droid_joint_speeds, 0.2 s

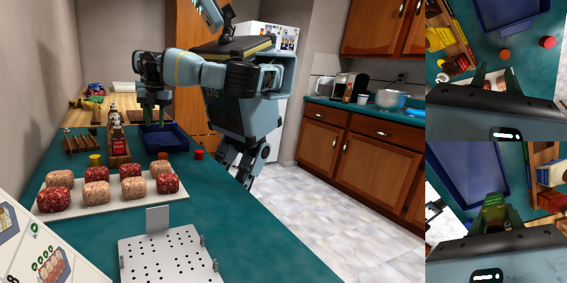R joints 106 54 -80 131 90 -97 9, 369 -217 148, 2 -1 -100, 93 -38 2, 44. L joints 110 28 -85 99 90 -94 115, 486 103 150, 0 -1 -100, -70 71 -1, 38. Torso joints 450. Base. Camera 852 867 378, -61 -72 -32, -78 62 7

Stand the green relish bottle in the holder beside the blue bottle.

[0.06, -0.75, -0.10, -0.91, -0.11, -0.03, -0.44, 0.65, -0.19, 0.49, -0.12, 1.05, -0.16, 0.12, 0.55, 0.47, 0.001, 0.000, 0.000, 0.00]
